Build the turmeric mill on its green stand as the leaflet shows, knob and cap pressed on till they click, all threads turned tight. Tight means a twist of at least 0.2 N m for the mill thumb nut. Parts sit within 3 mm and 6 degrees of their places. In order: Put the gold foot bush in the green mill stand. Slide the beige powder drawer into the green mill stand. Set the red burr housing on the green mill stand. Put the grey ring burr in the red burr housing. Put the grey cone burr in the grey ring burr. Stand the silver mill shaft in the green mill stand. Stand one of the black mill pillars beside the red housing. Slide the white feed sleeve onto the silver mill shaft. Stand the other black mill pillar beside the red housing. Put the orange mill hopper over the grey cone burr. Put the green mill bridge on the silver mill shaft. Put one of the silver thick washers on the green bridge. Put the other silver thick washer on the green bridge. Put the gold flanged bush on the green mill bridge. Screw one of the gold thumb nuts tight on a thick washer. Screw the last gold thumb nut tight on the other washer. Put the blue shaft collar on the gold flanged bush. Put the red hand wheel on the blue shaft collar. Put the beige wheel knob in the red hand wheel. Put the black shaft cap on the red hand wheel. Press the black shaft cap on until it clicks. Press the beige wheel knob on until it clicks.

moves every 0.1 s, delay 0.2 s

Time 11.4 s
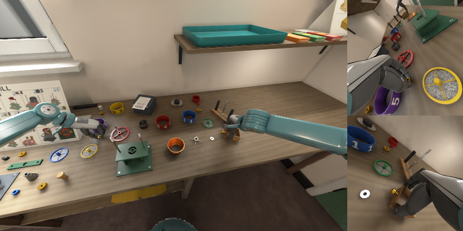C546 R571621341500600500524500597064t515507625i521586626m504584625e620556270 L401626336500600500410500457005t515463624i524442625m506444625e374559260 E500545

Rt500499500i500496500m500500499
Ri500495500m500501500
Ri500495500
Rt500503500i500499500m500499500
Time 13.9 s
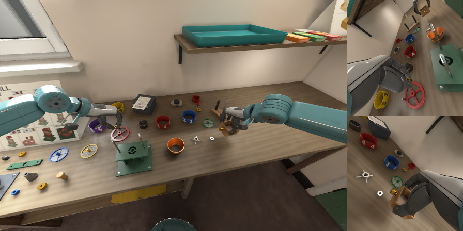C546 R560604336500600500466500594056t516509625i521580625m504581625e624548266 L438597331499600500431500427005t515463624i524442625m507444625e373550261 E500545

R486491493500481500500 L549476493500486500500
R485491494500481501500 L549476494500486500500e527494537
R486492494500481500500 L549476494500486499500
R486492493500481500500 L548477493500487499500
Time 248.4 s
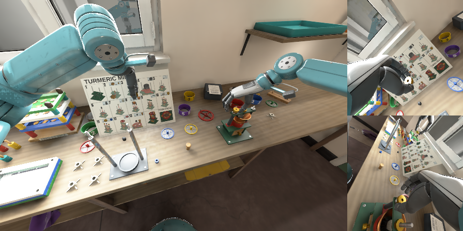C546 R566587346500600500403500525041t514516625i524572625m506572625e616533277 L462560339500600501527501404019t515472624i524438626m506438626e404539294 E500545

R488499501t501510499e496497504
R489499504t500511499e495498505
R491499507t498512498e493499508
R494500509t495510498
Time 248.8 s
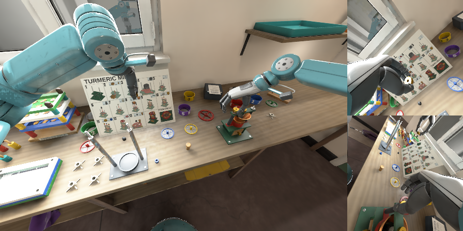C546 R562588345500600499403500525041t519516625i524572625m506572625e615531279 L462560339500600501527501404019t515472624i524438626m506438626e404539294 E500545

R497500511
R500500511t492503499
R503500511t493498500
R506501509t494496501
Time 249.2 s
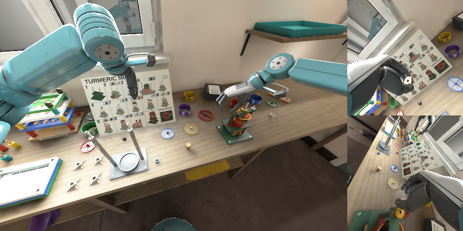C546 R560587348500600500403500526029t519529623i524572625m506572625e613531281 L462560339500600501527501404019t515472624i524438626m506438626e404539294 E500545

R507501506t498494501
R508500503t500493502
R510500502t501491502 Lt499493498m500505498
R510500499t503492502
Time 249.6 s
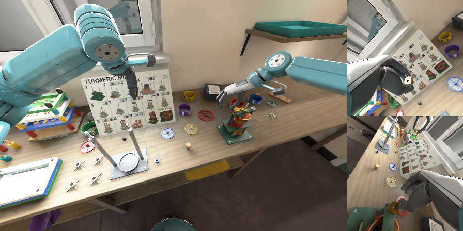C546 R562587351500600500403500525030t511527623i524572625m506572625e611532283 L462560339500600501527501404019t515472624i524438626m506438626e404539294 E500545

R509500496
R507500493t504494501
R505500492t505495500
R502500491t506497500
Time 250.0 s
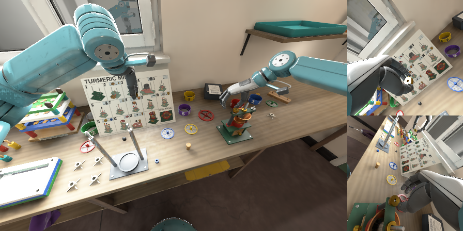C546 R565587351500600500403500525036t511521625i524572625m506572625e613533281 L462560339500600501527501404019t515472624i524438626m506438626e404539293 E500545

R499500490t506499500
R497500490t506501500
R494499491t505504500
R492499494t503505500
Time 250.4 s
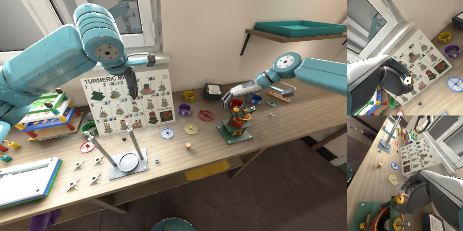C546 R566587348500600500403500525042t513516625i524572625m506572625e615533279 L462560339500600501527501404019t514472624i524438626m506438626e404539294 E500545

R491500496t501506499
R490500499t500508499
R490500501t499509499
R490499505t498509499
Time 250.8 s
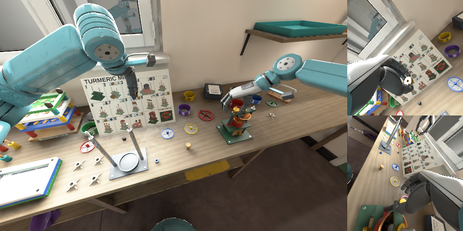C546 R564587345500600500403500525042t518515625i524572625m506572625e616532277 L462560339500600501527501404019t514472624i524438626m506438626e404539294 E500545

R491499507t496509499
R494499510t495508499
R497500511t493506499e492497508
R501501511t492502500
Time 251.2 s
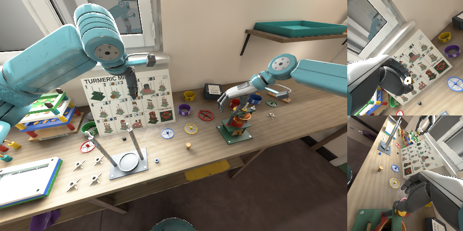C546 R560587346500600500403500525036t521522624i524572625m506572625e614532279 L462560339500600501527501404019t514472624i524438626m506438626e404539294 E500545

R504501510t492498500
R507501509t494496500
R508501506t495493501
R509501503t498492501
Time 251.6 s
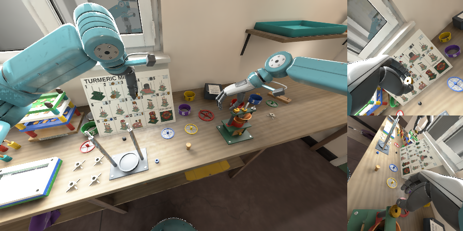C546 R560587350500600500403500525028t516529623i524572625m506572625e612531282 L462560339500600501527501404019t514472624i524438626m506438626e404539294 E500545

R510500501t500492501 Lt501493499
R510500498t501491501
R509500496t503492501
R507500493t504493501
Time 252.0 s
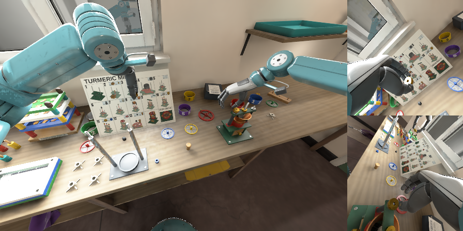C546 R563587352500600500403500525032t510526623i524572625m506572625e611532282 L462560339500600501527501404019t515472624i524438626m506438626e404539294 E500545

R504500492t505497501
R501500491t505499501
R499500491t505501500
R497499491t504503500
